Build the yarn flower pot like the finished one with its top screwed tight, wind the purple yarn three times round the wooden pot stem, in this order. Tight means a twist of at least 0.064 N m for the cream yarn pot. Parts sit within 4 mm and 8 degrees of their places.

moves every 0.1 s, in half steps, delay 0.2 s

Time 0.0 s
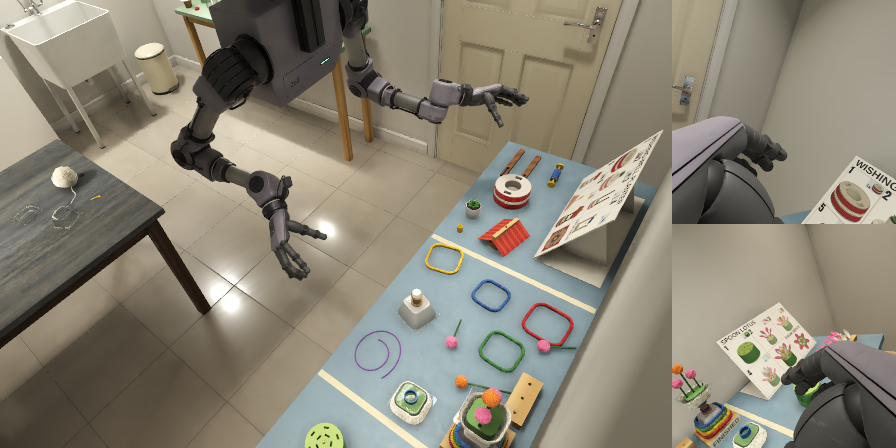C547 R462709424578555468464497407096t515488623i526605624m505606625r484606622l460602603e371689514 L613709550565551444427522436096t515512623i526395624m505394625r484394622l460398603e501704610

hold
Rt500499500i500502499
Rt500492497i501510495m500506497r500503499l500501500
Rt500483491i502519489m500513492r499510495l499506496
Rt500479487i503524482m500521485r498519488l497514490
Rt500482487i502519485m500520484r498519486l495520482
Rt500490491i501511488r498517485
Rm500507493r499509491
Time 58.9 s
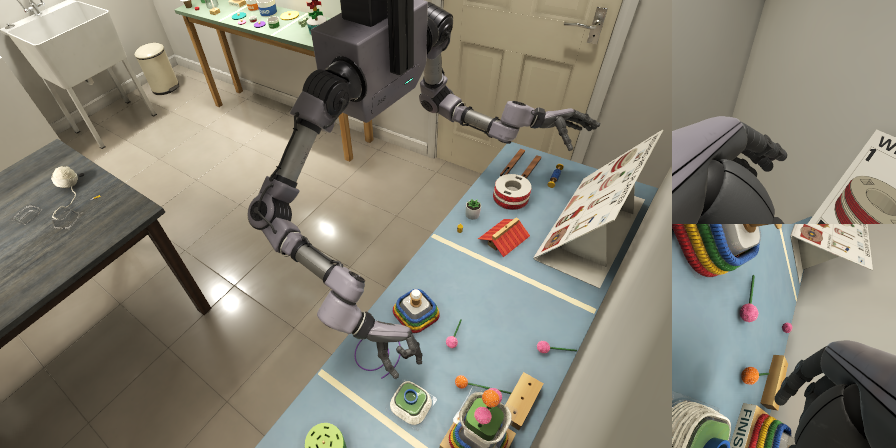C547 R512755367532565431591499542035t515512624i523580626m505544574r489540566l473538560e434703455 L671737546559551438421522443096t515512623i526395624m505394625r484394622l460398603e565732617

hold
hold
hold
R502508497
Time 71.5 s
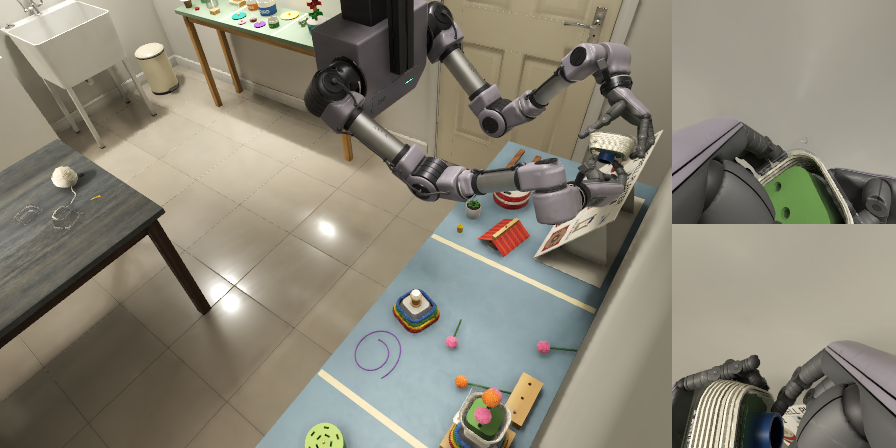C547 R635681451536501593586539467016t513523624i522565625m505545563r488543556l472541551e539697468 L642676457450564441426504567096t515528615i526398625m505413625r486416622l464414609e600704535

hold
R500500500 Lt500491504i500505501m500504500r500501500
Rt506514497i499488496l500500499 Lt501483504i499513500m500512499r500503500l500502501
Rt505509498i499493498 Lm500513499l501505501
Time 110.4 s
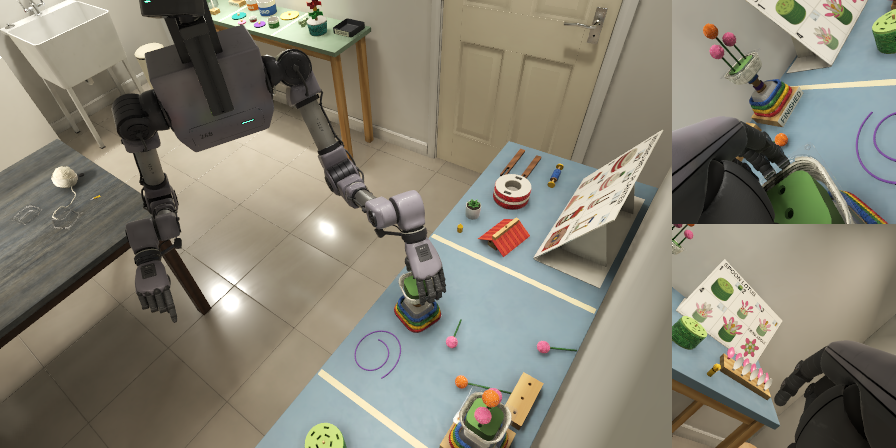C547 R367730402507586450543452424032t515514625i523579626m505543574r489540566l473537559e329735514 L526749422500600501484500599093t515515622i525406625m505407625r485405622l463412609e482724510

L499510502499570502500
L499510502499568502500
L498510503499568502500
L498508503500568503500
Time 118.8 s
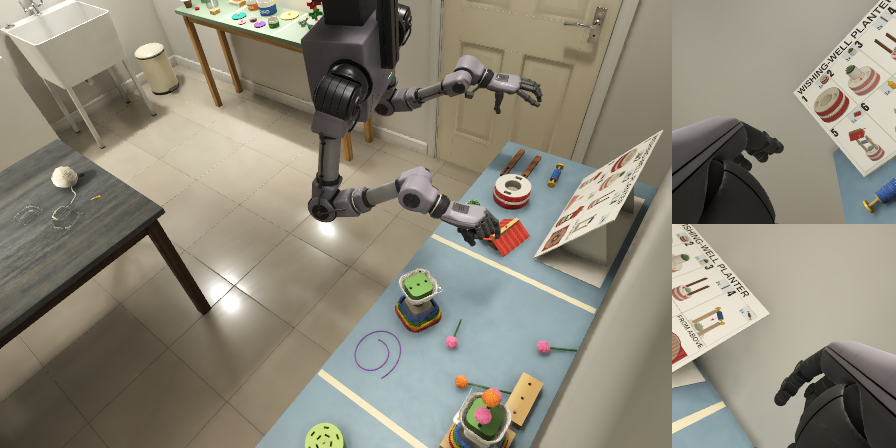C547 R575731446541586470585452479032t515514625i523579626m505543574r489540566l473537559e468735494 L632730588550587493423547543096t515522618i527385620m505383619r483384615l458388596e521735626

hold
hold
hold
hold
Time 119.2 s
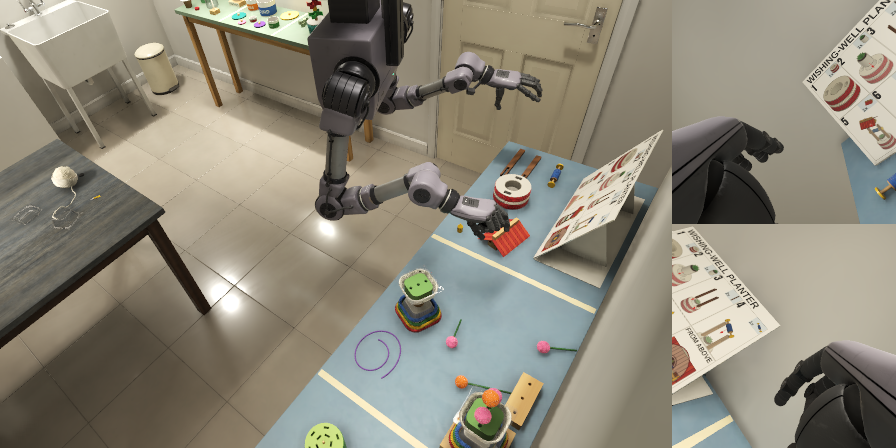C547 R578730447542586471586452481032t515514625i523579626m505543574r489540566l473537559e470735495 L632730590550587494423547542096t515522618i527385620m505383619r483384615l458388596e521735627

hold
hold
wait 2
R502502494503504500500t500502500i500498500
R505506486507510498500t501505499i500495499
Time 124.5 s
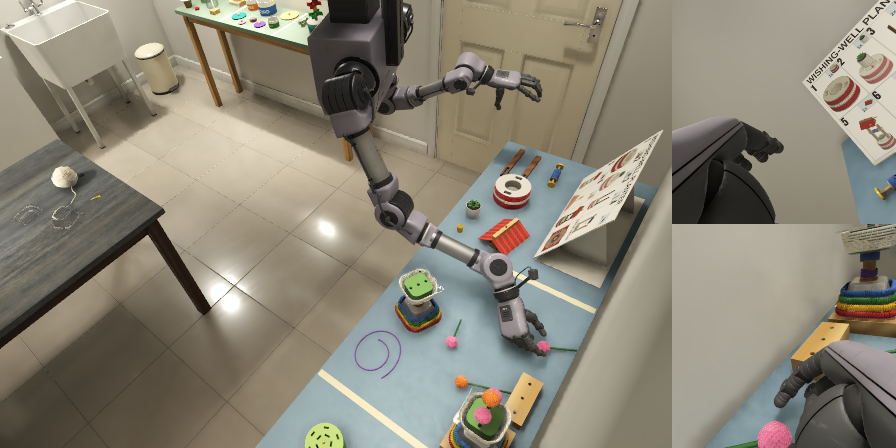C547 R601778391564571472459500409028t515516624i523576626m505543574r489540566l473537559e516728474 L633730590550587494423547542096t515522618i527385620m505383619r483384615l458388596e521735627

R501506498
hold
hold
hold
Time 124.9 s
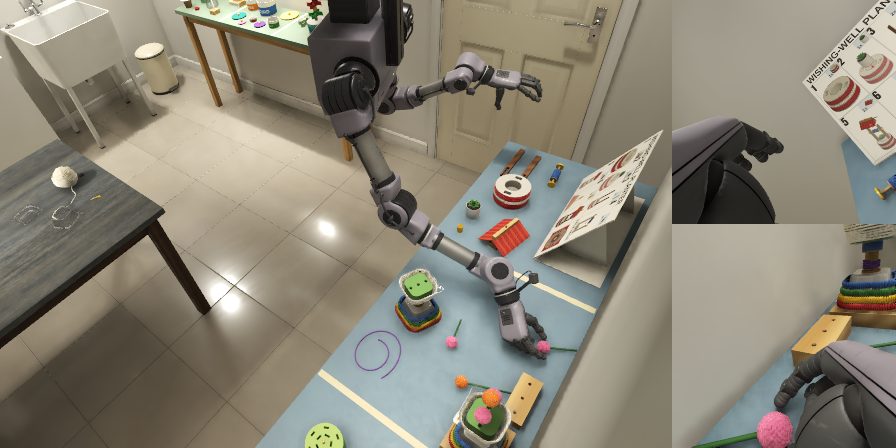C547 R601781390565571472459500409028t515516624i523576626m505543574r489540566l473537559e518728473 L633730590550587494423547542096t515522618i527385620m505383619r483384615l458388596e521735627

hold
Rt500503500i500498500
Rt500506500i500494500
Rt500509500i499491500
Rt500511500i499489500
Rt500511500i499489500
Rt500505500i500497500
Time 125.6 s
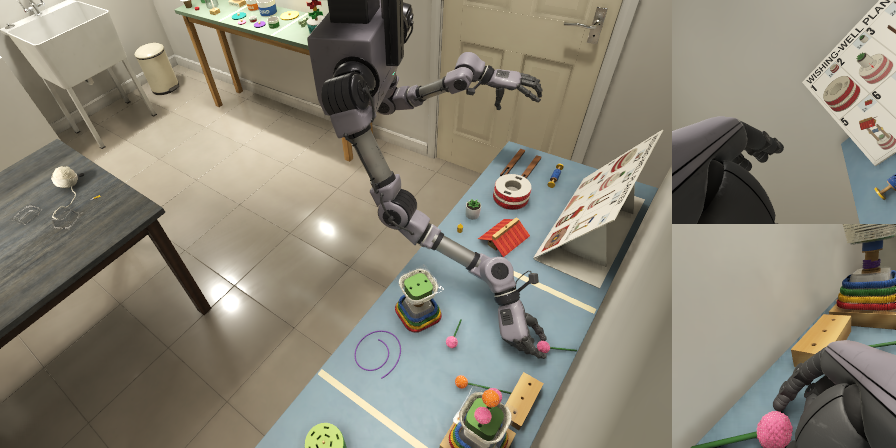C547 R601781390564571472459500409018t515523624i522570626m505543574r489540566l473537559e518728473 L633730590550587494423547542096t515522618i527385620m505383619r483384615l458388596e521735627

Rt501505498i500493497m500500499r500500499l500500499
Rt501511496i499487495m500500497r500500497l500500497
R500498500t502515495i499484494
R500490500m500500497r500500497
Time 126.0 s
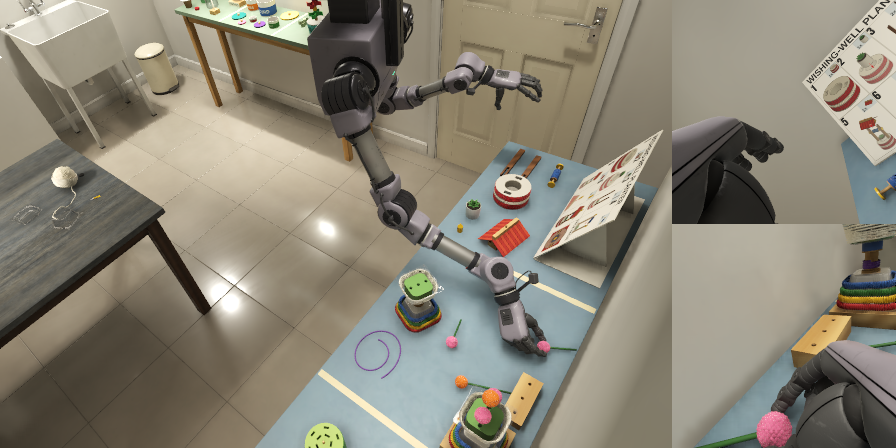C547 R601781390564571472459501409014t515526625i522566626m505543573r489540565l473537559e518728474 L633730591550587494423547542096t515522618i527385620m505383619r483384615l458388596e521735627

R500476500t503517496i499484495m500500497r500500497l500500498
R500454500m500500497l500500498
R500440500m500500497r500500497l500500498
R500442500m500500497r500501497l500500498
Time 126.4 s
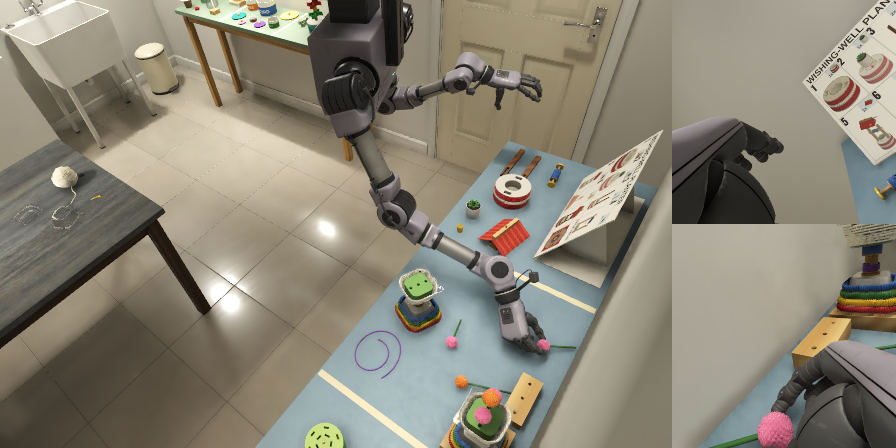C547 R601777390564571472459500409012t514527624i522565625m505543569r489540561l473538556e516728474 L633730591550587494423547542096t515522618i527385620m505383619r483384615l458388596e521735627

R500458500
R500480500m500500497r500501498l500501498
hold
Rm500501498r500501498l500501498
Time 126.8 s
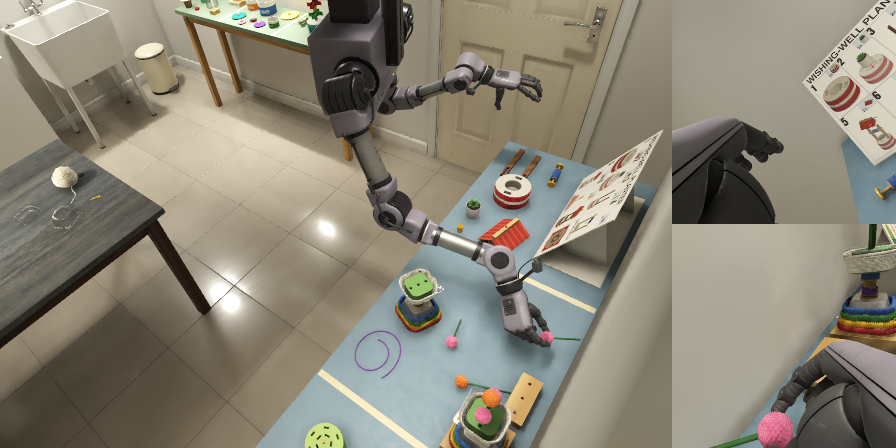C547 R601767390564571472459500409012t514527624i522566625m505543566r488541558l473538554e514729474 L633730590550587494423547542096t515522618i527385620m505383619r483384615l458388596e521735627

hold
hold
Rt504516496m500501499r500501499l500501499
hold
hold
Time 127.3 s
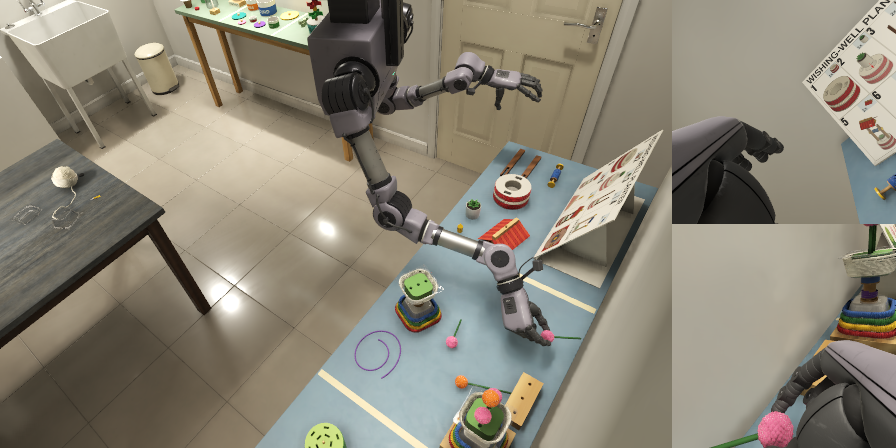C547 R601767390564571472459500409013t514527624i522566625m505544563r488542556l473539551e514729474 L633730590550587494423547542096t515522618i527385620m505383619r483384615l458388596e521735627

hold
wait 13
Rt505516496l500501500
hold
hold
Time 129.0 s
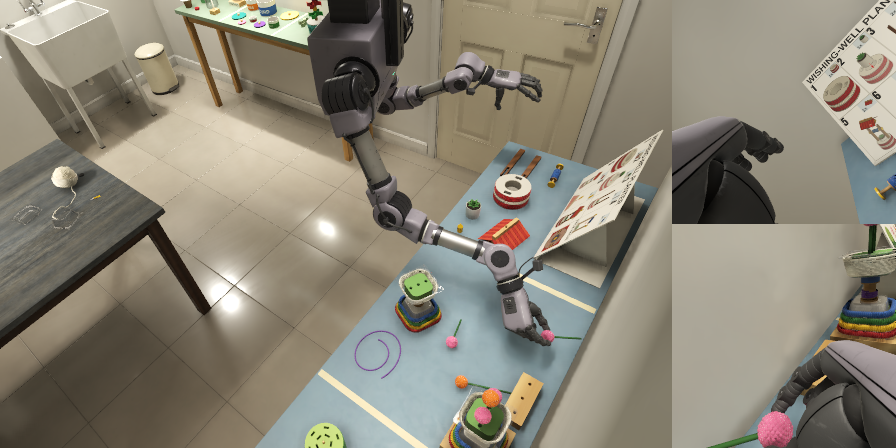C547 R601767390564571472459500409013t515527624i522566625m505545563r488543555l472540551e514729474 L633730590550587494423547542096t515522618i527385620m505383619r483384615l458388596e521735627

hold
hold
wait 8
R495494504496500505500t502516495
R488488509494498511500
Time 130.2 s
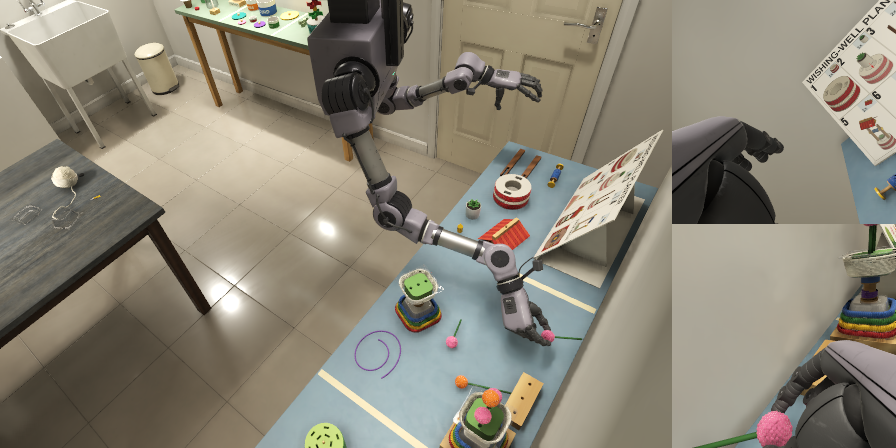C547 R601767390564571472459500409013t516527624i522566625m505545563r488543555l472540551e514729474 L633730590550587494423547542096t515522618i527385620m505383619r483384615l458388596e521735627

R477476518492496521500
R465468524490494527500
R456460530488494533500
R452458532488492536500
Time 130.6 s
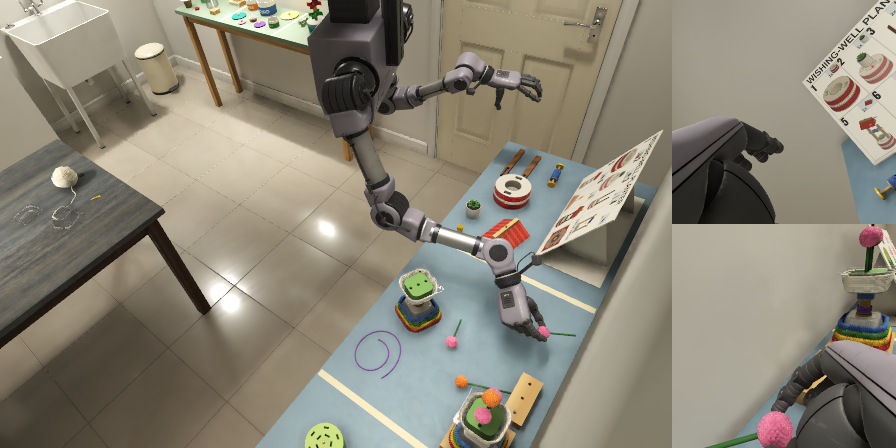C547 R597763393556577469462491408013t515527624i522566625m505545563r488543555l472540551e511731476 L633730590550587494423547542096t515522618i527385620m505383619r483384615l458388596e521735627

R452454532489492539500
R451454533489492539500
R448450534489492539500
R445452537490492537500
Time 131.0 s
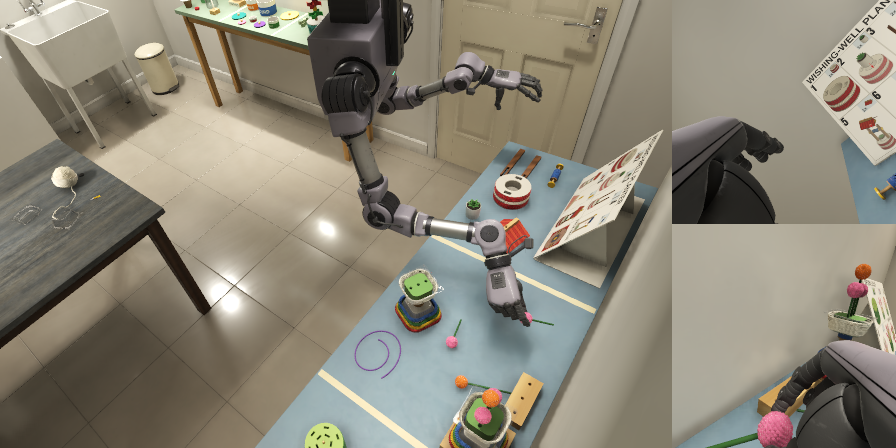C547 R586754400536587465472474407013t515527624i522566625m505545563r488543555l472540551e505733480 L633730590550587494423547542096t515522618i527385620m505383619r483384615l458388596e521735627

R442450534490492537500
R442448534491492538500
R439446535491492538500
R439446535491492538500
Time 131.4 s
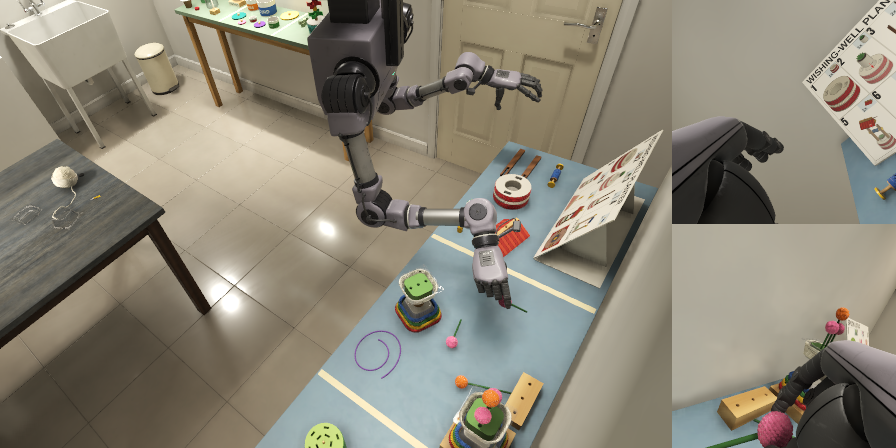C547 R573744407514591461486463408013t515527624i522566625m505545563r488543555l472540551e501735484 L633730591550587494423547542096t515522618i527385620m505383619r483384615l458388596e521735627

R437446535493492540500
R434444536493492540500
R429446535494492538500
R428448534496492539500
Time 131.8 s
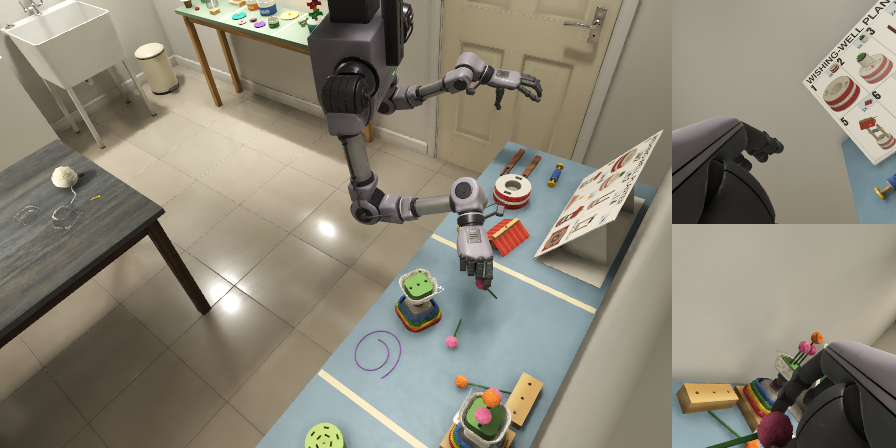C547 R560732415492590456503456410013t515527624i522566625m505545563r488543555l472540551e497736489 L633730590550587494423547542096t515522618i527385620m505383619r483384615l458388596e521735627

R426456533496492539500
R427464531497492540500
R427480531499492539500
R434494528501494536500
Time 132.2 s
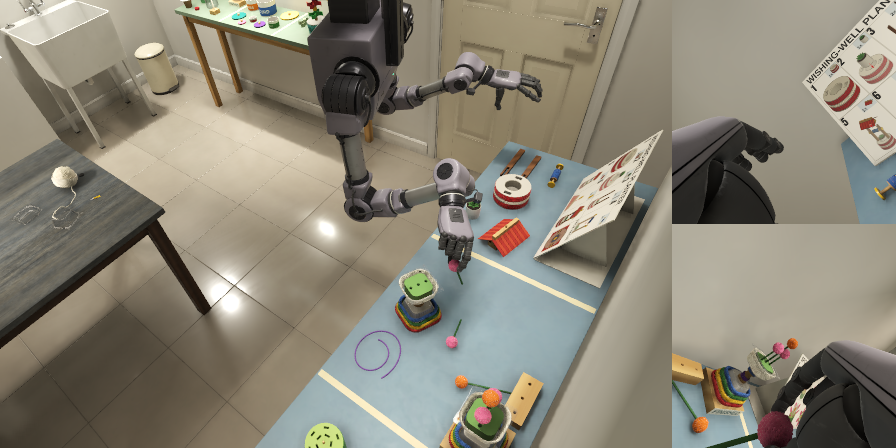C547 R544723422471583453521457412013t515527624i522566625m505545563r488543555l472540551e491737493 L633730590550587494423547542096t515522618i527385620m505383619r483384615l458388596e521735627

R449504522501496526500
R469506512501498516500
R485504504501500508500
hold
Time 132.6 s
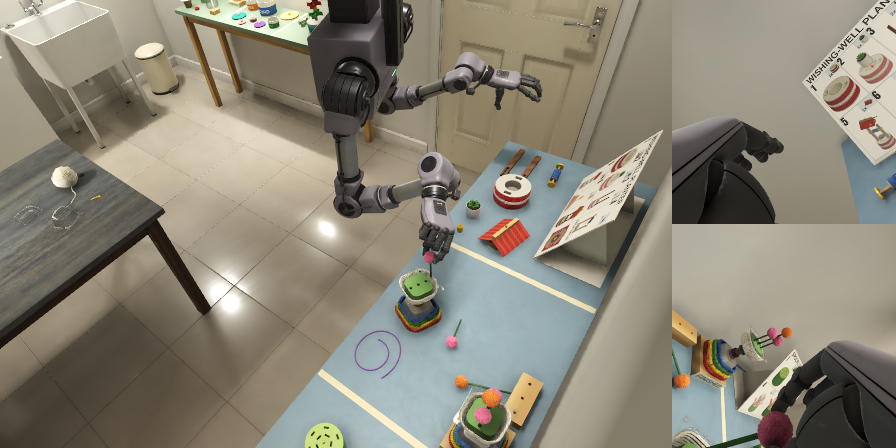C547 R532722426457577452532463413013t515527624i522566625m505545563r488543555l472540551e483737498 L632730591550587494423547542096t515522618i527385620m505383619r483384615l458388596e521735627

hold
Rt504516496
hold
hold
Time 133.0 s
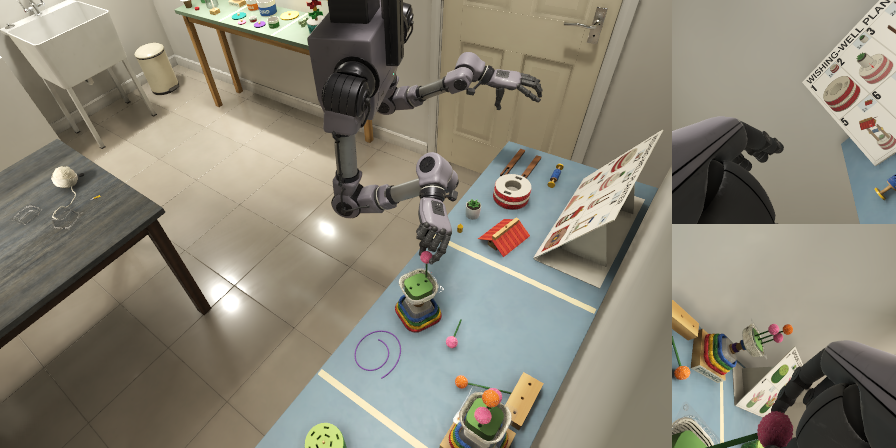C547 R532722426456576453532464412013t515527624i522566625m505545563r488543555l472540551e483737498 L633730591550587494423547542096t515522618i527385620m505383619r483384615l458388596e521735627

hold
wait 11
R500502500
R500506500500500503500
R500510500502500504500
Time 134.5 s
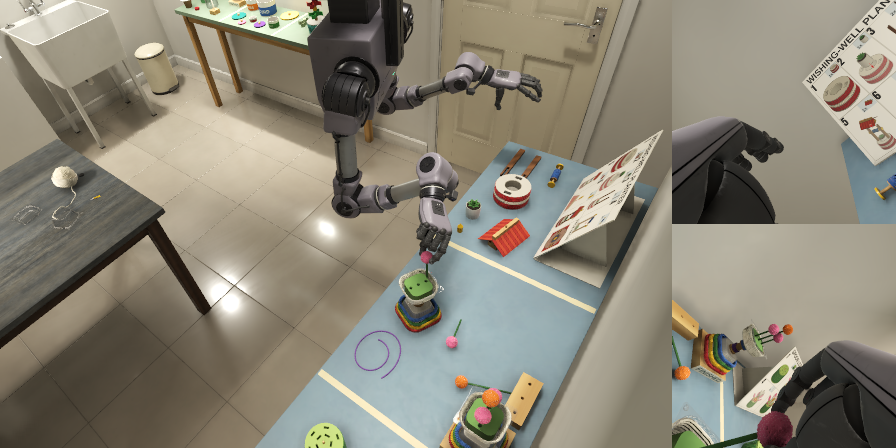C547 R532723426456576453532464412013t515527624i522566625m505545563r488543555l472540551e483737498 L633730590550587494423547542096t515522618i527385620m505383619r483384615l458388596e521735627

R501512498
R501516498502500501500
R500518500
R500522500
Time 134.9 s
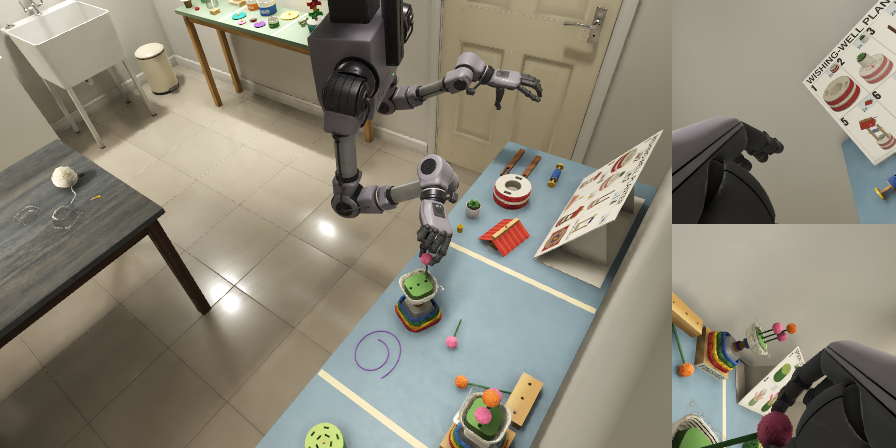C547 R532725426455576453532465412013t515527624i522566625m505545563r488543555l472540551e482737498 L633730590550587494423547542096t515522618i527385620m505383619r483384615l458388596e521735627

R500522500
R500526500
R500528500
R500524500
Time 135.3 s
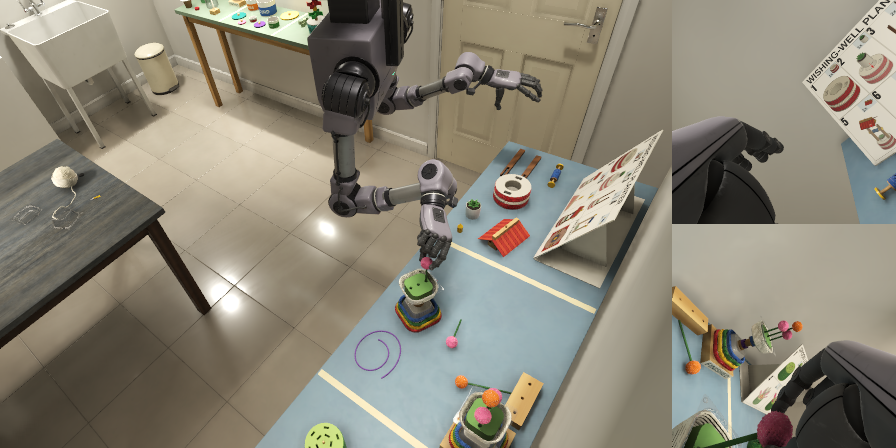C547 R532730426455576454532465412013t515527624i522566625m505545563r488543555l472540551e480737499 L633730590550587494423547542096t515522618i527385620m505383619r483384615l458388596e521735627

R500518500
R500508500
hold
hold
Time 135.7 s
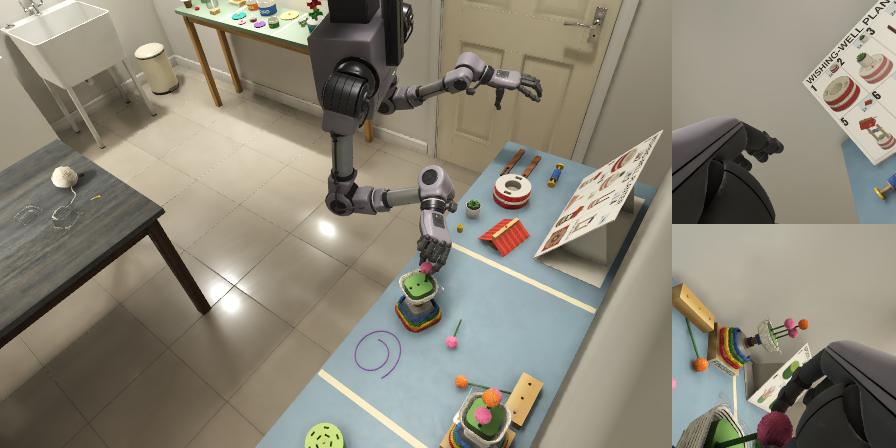C547 R532733426455576453532465412013t515527624i522566625m505545563r488543555l472540551e478737500 L633730590550587494423547542096t515522618i527385620m505383619r483384615l458388596e521735627

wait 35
Rt502510498i499490497
Rt501502500i500498500
Rt500499500i500501500
hold
Rt500499500i500501500
Rt500499500
Rt500496500i500504500
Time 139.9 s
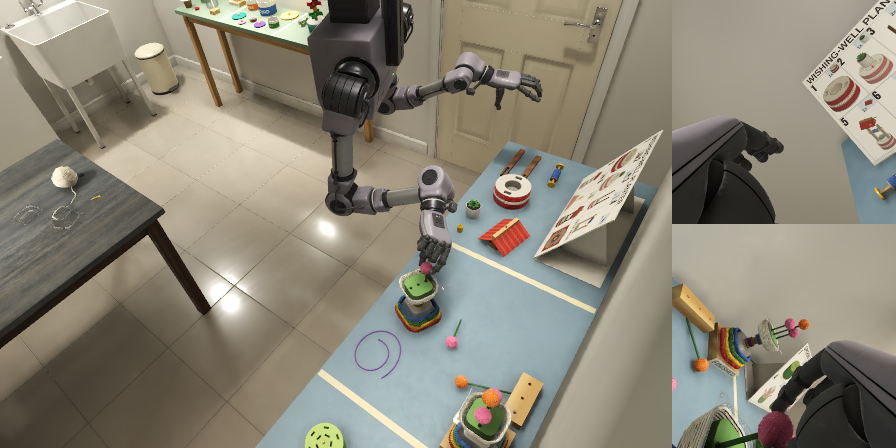C547 R532733426455576454532465412016t515525624i522568626m505545563r488543555l472540551e478737500 L633730590550587494423547542096t515522618i527385620m505383619r483384615l458388596e521735627

Rt501492500i501508500m500499505r500498504l500498503
Rm500498507r500499505l500499504
Rt500495500m500498508r500500506l500499504
Rm500500506r500499506l500499505
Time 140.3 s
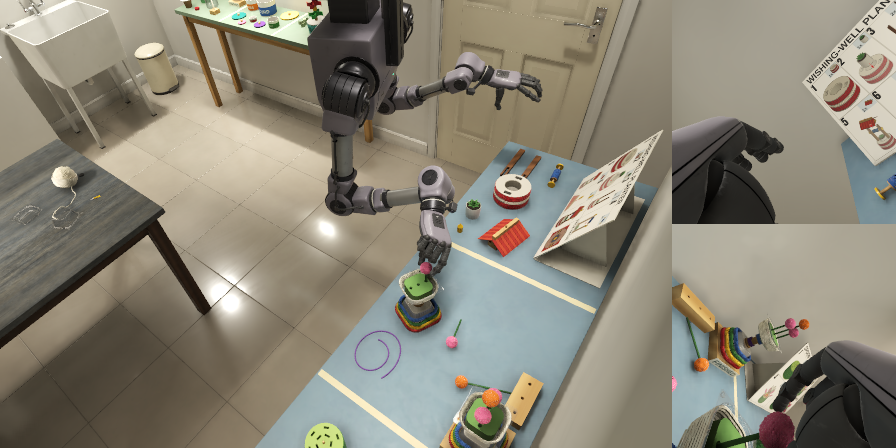C547 R532733426455576454532466412025t515519624i523575626m505544567r488541558l473539553e478737500 L633730590550587494423547542096t515522618i527385620m505383619r483384615l458388596e521735627

Rm500501504r500499505
R502496501t500499500m500501503r500498504l500499504
R504490505
R510482507
